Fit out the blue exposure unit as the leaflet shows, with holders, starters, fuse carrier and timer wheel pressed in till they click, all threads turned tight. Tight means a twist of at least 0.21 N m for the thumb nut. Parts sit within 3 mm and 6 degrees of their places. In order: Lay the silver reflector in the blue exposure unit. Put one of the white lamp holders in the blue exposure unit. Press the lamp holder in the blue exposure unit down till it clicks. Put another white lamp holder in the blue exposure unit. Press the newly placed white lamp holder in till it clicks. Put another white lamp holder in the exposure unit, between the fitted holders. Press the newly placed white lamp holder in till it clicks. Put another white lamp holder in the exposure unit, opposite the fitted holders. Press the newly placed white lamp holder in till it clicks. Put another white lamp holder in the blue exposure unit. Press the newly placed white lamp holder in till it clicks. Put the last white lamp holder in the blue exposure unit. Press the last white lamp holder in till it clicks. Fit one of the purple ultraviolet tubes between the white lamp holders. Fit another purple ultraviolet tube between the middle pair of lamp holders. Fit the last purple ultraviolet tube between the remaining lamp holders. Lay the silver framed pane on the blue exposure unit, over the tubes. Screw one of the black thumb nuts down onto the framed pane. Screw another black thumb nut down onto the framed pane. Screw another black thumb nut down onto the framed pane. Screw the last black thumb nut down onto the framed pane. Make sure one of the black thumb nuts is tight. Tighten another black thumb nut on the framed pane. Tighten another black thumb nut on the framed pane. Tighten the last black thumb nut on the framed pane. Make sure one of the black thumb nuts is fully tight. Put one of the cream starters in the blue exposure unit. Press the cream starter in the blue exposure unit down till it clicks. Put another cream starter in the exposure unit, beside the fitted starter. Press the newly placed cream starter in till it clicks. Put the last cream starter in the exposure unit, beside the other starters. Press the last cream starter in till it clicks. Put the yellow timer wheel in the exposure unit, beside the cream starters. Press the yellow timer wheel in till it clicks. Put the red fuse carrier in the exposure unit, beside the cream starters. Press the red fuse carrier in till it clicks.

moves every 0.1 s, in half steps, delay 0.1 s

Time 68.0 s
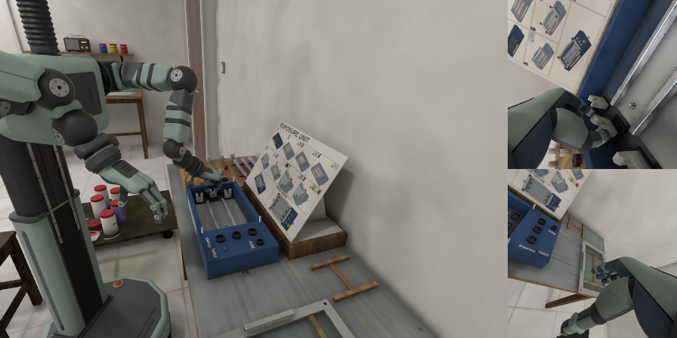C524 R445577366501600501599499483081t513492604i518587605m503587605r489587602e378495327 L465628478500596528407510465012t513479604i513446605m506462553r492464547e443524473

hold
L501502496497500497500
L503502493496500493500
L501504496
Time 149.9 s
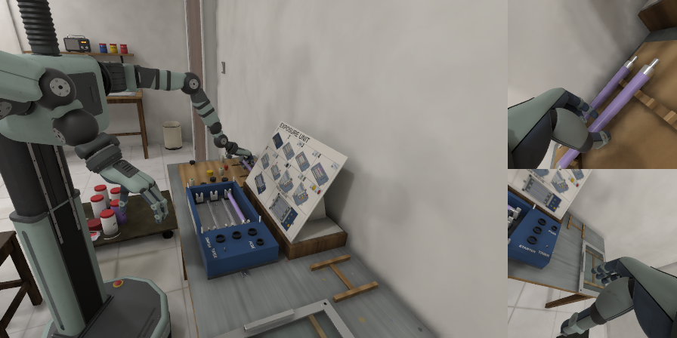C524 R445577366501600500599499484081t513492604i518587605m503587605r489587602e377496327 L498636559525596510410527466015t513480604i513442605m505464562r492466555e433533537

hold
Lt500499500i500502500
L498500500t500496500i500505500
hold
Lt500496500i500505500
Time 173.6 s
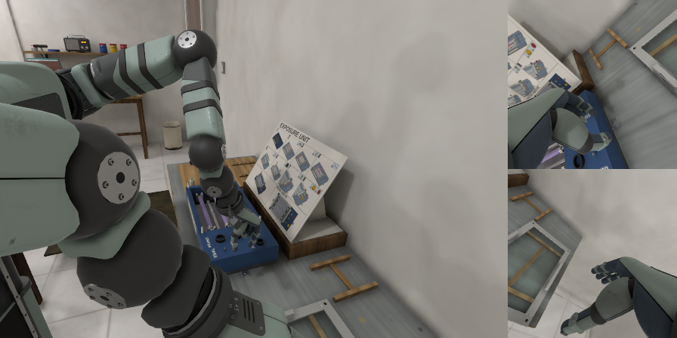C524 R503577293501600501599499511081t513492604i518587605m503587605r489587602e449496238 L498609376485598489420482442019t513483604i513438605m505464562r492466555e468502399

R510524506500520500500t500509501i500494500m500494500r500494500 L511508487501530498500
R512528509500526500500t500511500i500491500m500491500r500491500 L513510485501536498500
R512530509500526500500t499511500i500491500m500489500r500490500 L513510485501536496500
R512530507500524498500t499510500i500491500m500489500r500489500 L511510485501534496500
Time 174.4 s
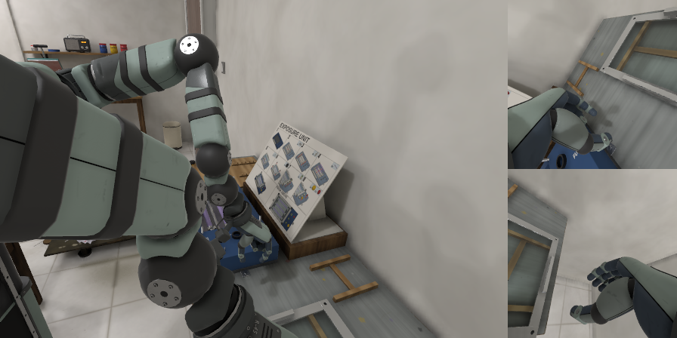C524 R509590295501600502597499476043t512511605i518567606m503566605r489567602e465495255 L505613369487599499402487485021t513484604i513437605m505464562r492466555e469504398

R512530507498524500500t500503500i500496500m500497500 L511510487499534496500
R512530507500524500500t500503500 L513508485499534496500
R512530506500526498500t500503499i500496499 L512508483499536496500
R510528506500526498500t501512498i500493499m500496499 L510510483499536496500
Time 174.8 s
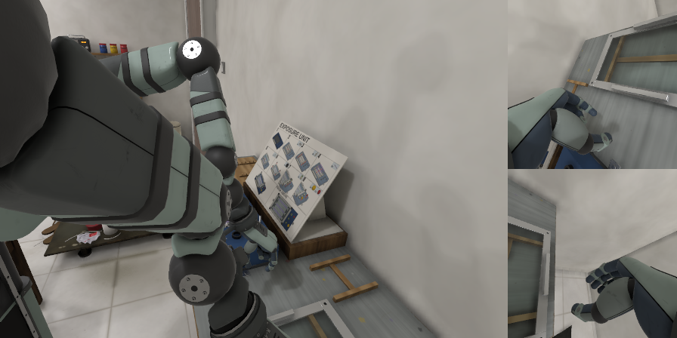C524 R512597296501600501591500459036t512514605i518563606m503563605r489564602e472498266 L508615365490600502401490511021t513484604i513437605m505464562r492466555e469505399

R510528506500524500500t500501500i500501500m501500500 L513510485499534496500
R512528506500524500500i500502500m500501500 L513510485499534496500
R512530506500524500500m500502500 L513508485497534497500
R512530506500524500500 L510508483497534497500
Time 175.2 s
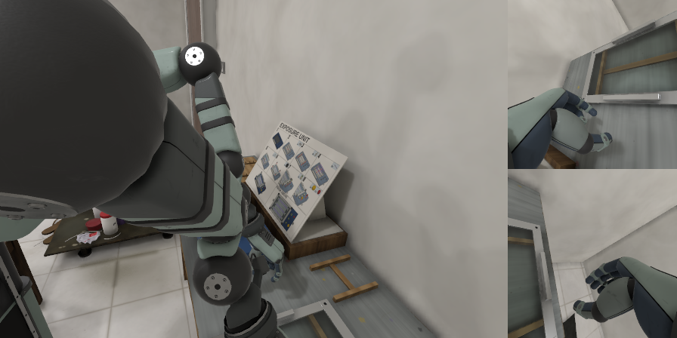C524 R515604298501600501581500442032t512517604i518562605m504562605r489563602e478504275 L511618362494600504407493537021t513484604i513437605m505464562r492466555e470507400

R512530506500524500500 L510510483497534497500
R512530506500524500500 L512510483497534497500
R512528506500524500500 L513508485497534497500
R512528506500526500500 L512510483497534497500
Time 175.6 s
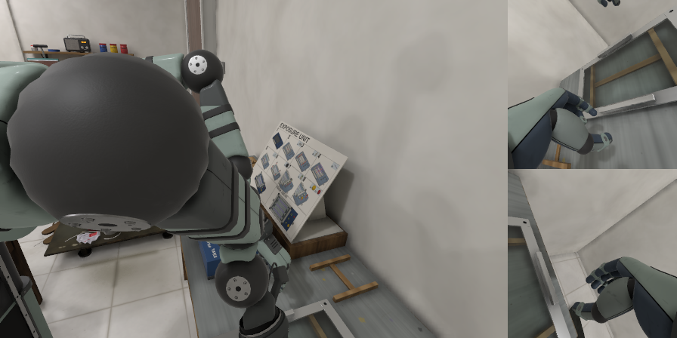C524 R518611299501600502569501428034t512516605i518562605m503563605r489563602e481511282 L515620358497600504420496560021t513484604i513437605m505464562r492466555e471511401

R512530506500526500500 L510510483497534497500
R512530506498524499500e506536546 L510510483498536499500
R511528504498524499500e504534544 L513510485498534499500
R512528506500524500500 L513510485495534497500
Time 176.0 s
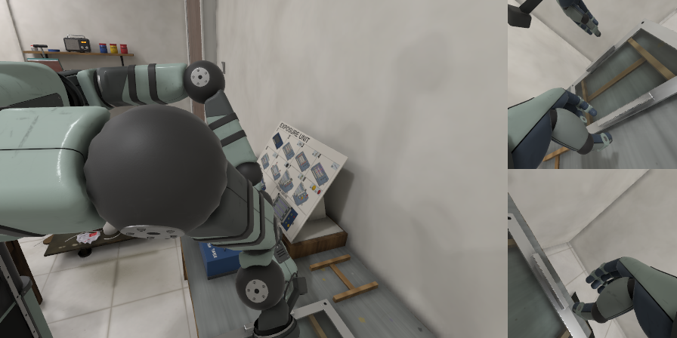C524 R521618300501600501554500416034t512516605i518562605m503563605r489563602e483519290 L518623354500600503439498579021t513484604i513437605m505464562r492466555e472516400

R511530504500522500500 L511512487495534497500
R509532504500520500500 L509516486498532499500
R507530503500518500500 L509518486498526499500
R502518501500512500500 L504512491498516499500
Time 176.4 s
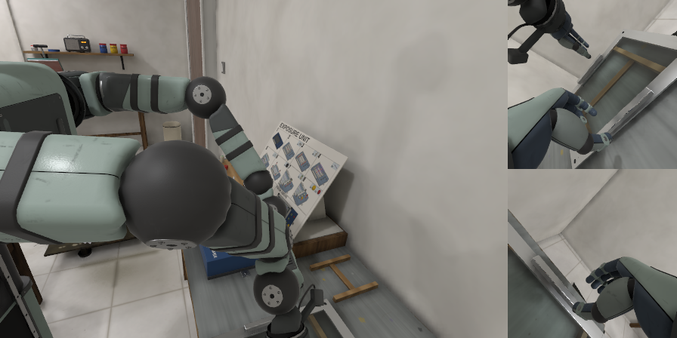C524 R524625301500600501539501408034t512516605i518562605m503563605r489563602e483527297 L521626351502600500461500592021t513484604i513437605m505464562r492466555e472524398

hold
R496498501
L496498501
R498500500t500503500i500499500m500499500r500498500 L498502500t500499500i500502500
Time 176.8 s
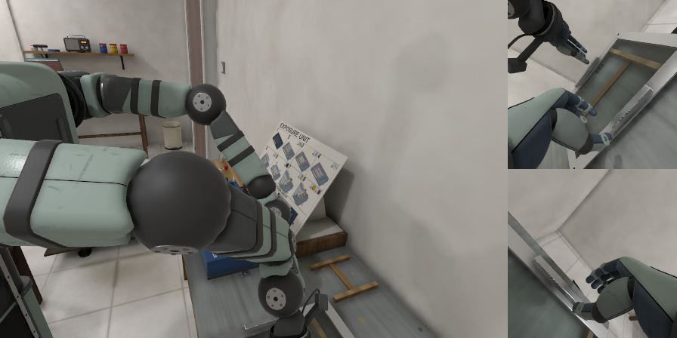C524 R524627301500600501535501406034t512516605i518562605m503563605r489563602e483530299 L522627350502600500465501594021t513484604i513437605m505464562r492466555e472528397

R499514502t500505500i500496500m500496500r500495500 L498516500t500495500i500505500
R497530503 L496528501500498502500t501492499i501508499
R496534501500502500500t500501500i500501500m500501500 L498530500t500499500i500501500
R498528500t501509498i500497499m500498499 L498528500t500499500i500501500
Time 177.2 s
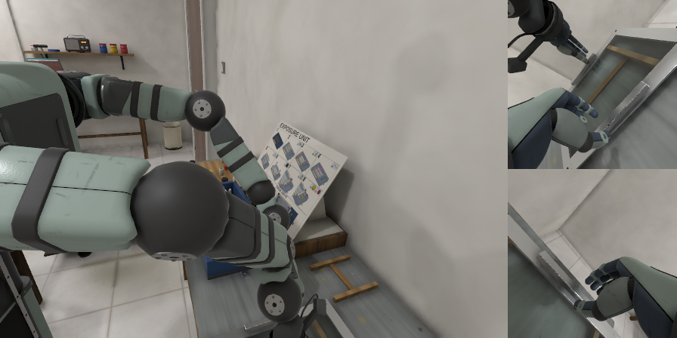C524 R524632301500600501535501406026t512520605i517559605m503560605r489559602e482534301 L522632350501600500464501593013t513479604i513443605m505464562r492466555e472531397

R496516501t500501500i500499500m500499500 L496516499t500492498i501509498m500500499r500500499
Rt501505499i500497500 Lt500501500i500501500m500500501r500500501
Rt501513496i500493498m500496499 L498498500t500496499i500505499m500499500r500501500
R498496499t500497500i500500501m500500501 Lt500504501i499495501m500500501r500500501
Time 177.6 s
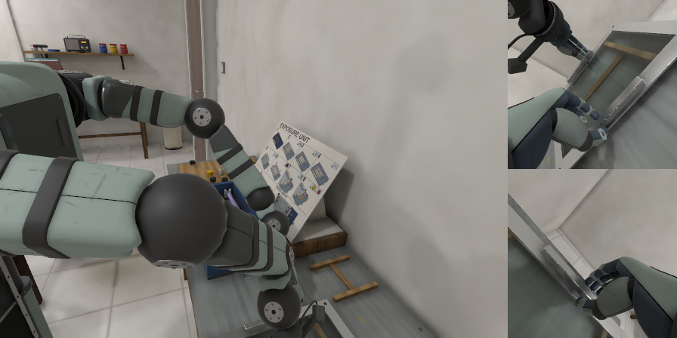C524 R524635302500600501534501406021t513524604i517558605m503559605r489558602e481537302 L522635350501600500464501593009t513476603i514446605m505464562r492466555e472535396

Rt499496501i500501501m500500501r500498500 Li499499501
R500498498t499493502i500500501m500497501r500494500 Lt500499501i500502501
R498502500t500496501i500495500m500495500 L498500500t500497500
Rm500494500r500494500 Lt499496501i500506500
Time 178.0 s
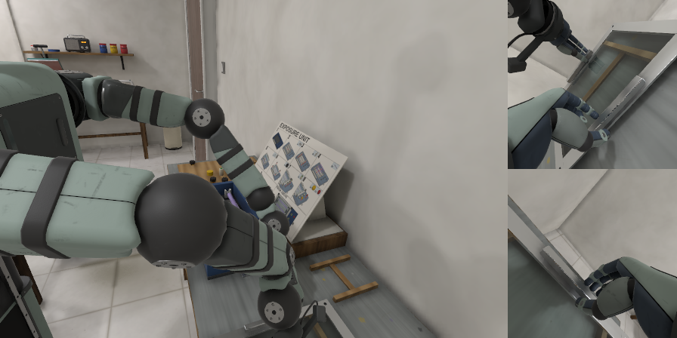C524 R525635301500600501534501406021t512523604i517556605m503557606r489555602e482537302 L522635350501600500464501593010t513477604i513445606m505464563r492466556e472536396

Ri500495500m500495500r500494500 Lt499496500i500506500
Ri500495500m500495500r500494500 L496498501t500496500i501506500
Ri500495500m500494500r500498500 Lt500495500i500501500
Ri500495500m500494500r500500499 Lt500497500i500500499
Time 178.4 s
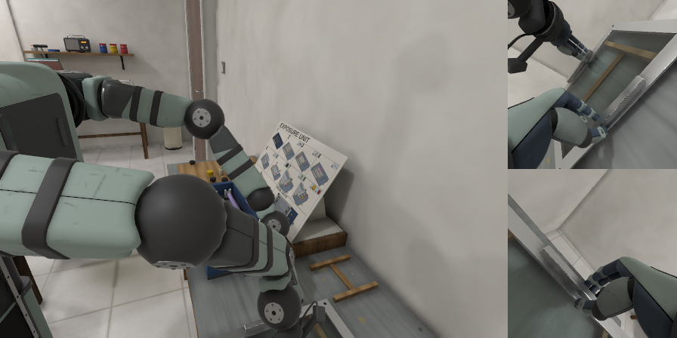C524 R524635301500600501534501406016t513521604i518550605m503551606r489549603e481538302 L522635350501600500464501593004t512473605i513450606m505464563r492466556e472536396

R496498501i500494500m500494500 Lt501492497i502511496m500500499r500500499
Rt500506499i500497499m500497498r500498499 Lt501491497i502513496m500500498r500500498
Rt501517496i499491496m500495497 Lt501490497i502514496m500500497r500500497
R497498503t503527490i499486493m501493495r501497499 L498498500t501487496i502513496m500500497
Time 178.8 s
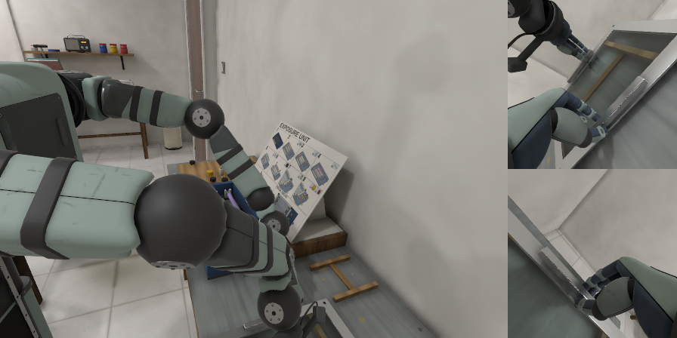C524 R524635301500600501534501406010t513524604i518546606m503547606r489549602e481537302 L522635350501600500464501593002t512473605i514453605m505464561r492466555e472536396

R497494503t503528488i499484492m501491495r501497499 L496494501t502486495i502512496r500500498
R498484500t503528488i499482492m501488494r501497499 L496484501t502484495i502513495m500500498r500500498
R500472500500498500500t503527488m500487494 L496474501500498498500
R504466501502490500500i499482491 L487468499500490498500t502483494i503515494m500500498r500499498
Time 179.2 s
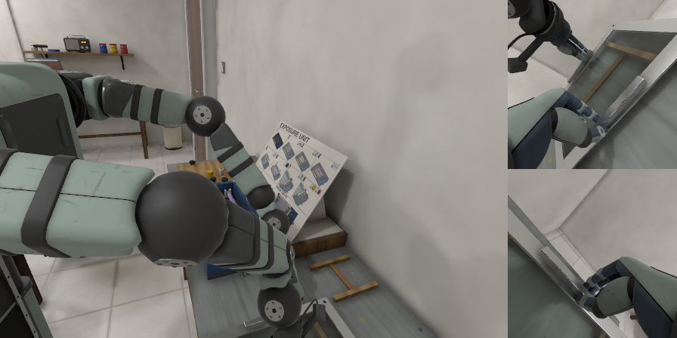C524 R525633301500600501535501406007t513527604i517545605m504548606r490547601e482536302 L522633350502600500464501593002t512473605i513454606m505464559r492466552e472534397

R509464502502482500500r500498499 L479464499500482500500t502482493i503516493
R513466505500478500500 L473466500500478500500t502481492i503517492m500500498
R515468511500476500500 L472470502500476500500t502480492i501518491r500500499
R514470515500476500500 L468472505500474500500t502479492i501519491m500499499e498462511
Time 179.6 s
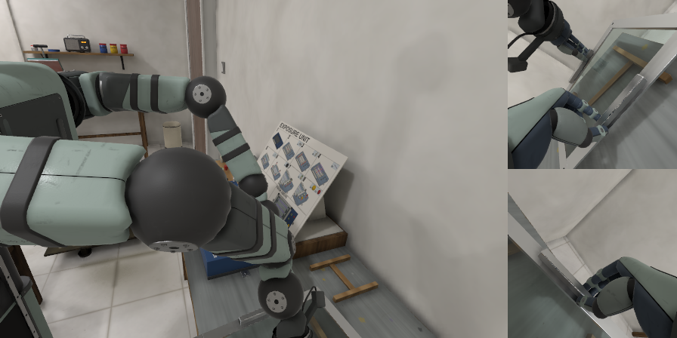C524 R527626302500600501548501412007t512526604i517545605m502547606r490546601e483529299 L518626350502600500451501587001t513473604i516454606m505464557r492465550e472524398

R510470518500476500500 L468472505500474500500t502478491i502520490m500499499e497466513
R507472523502476500500 L466474506500476500500t503477490i503521490e496470511
R506476525502476500500 L465476508500476500500t503476489i504522489m500500499r500499499
R504478528500476500500 L465480508500474500500t503475489
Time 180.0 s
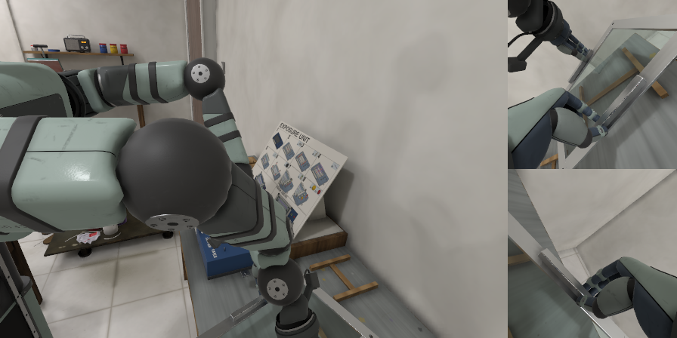C524 R530621307500600501564501423007t512526604i517545605m502547606r490546601e483523298 L511621351502600500435502576002t513472604i514454605m505463555r492465550e471515401

R504480528500474498500 L465482508500474500500t504474489i505524488m500500499
R503482532501474498500 L465484508500474500500t504473488i505524487m500500499r500500499
R501484533500476500500t504528487i499484492r500499500 L463486509502474500500t504472487i505526486
R500486535500476500500 L465488508502476500500
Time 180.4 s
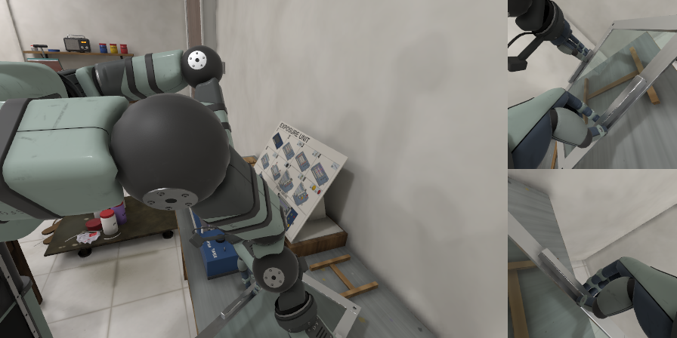C524 R532617313501600501578500438007t512526604i517545605m502547606r490546601e482518299 L504618353502600500421502561001t512472604i514454605m505463554r492464548e470509402

R498486535500476500500 L465488508500476500500t505471485i506528484m500500499r500500499
R498486537502476500500 L465490508500474500500
R498488537502474500500 L466492506500474500500
R496488538500474500500 L466492506500474500500
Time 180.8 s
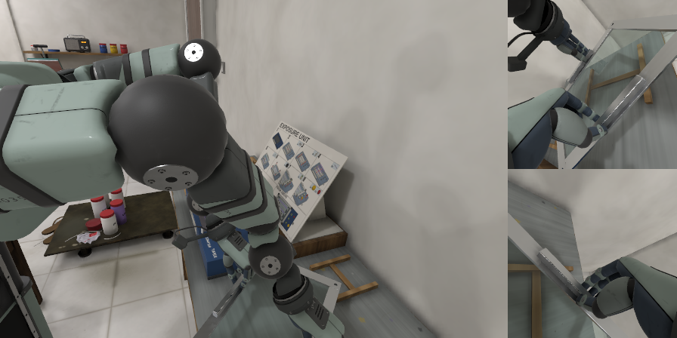C524 R532615322501600501589500454007t513526604i519544605m502547606r490546601e482515300 L496616355503600500411502545001t513472604i514454605m505463554r492464547e470506400

R497488540500476500500 L466490504500474500500e501502485
R497488540500476500500 L468490505500474500500
R495488540500476500500 L470492505500476502500
R493488541502474500500 L470492503500474502500
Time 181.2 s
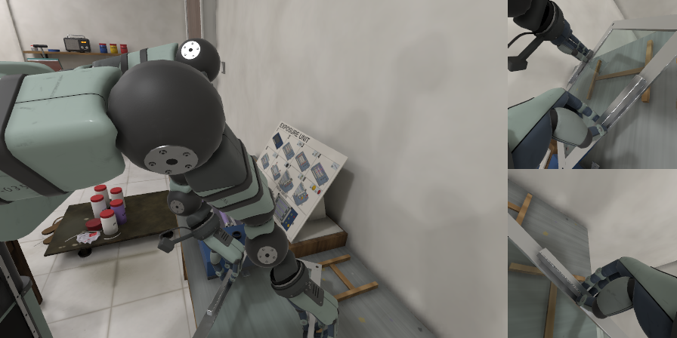C524 R531613330501600501596500472007t513526604i519544605m502547606r490546601e481512303 L490614356503600499404503526001t513471604i514454605m505463554r492464547e470506396

R493488541502474500500 L470492503502474500500
R491488543500476500500 L469492501502474500500
R491490539500478500500 L471492500500476500500
R496492526502486500500 L482494500500484500500
